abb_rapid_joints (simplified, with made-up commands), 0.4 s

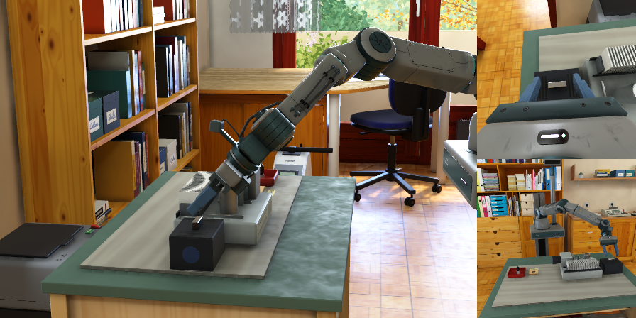R joints -19 71 40 56 -93 53 -90, 768 376 873, 70 -8 -71, -12 -99 0, 66. Torso joints 512. Camera 577 1829 1317, 7 -97 -23, -100 -7 -1
MoveAbsJ [-18.8,71.3,39.6,56.2,-93.0,52.6,-90.3], v10, fine, tool0;
g_MoveTo 65.6;
Set_torso [511.9];

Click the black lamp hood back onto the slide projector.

MoveAbsJ [-20.2,75.4,38.3,51.2,-93.2,50.9,-91.2], v80, fine, tool0;
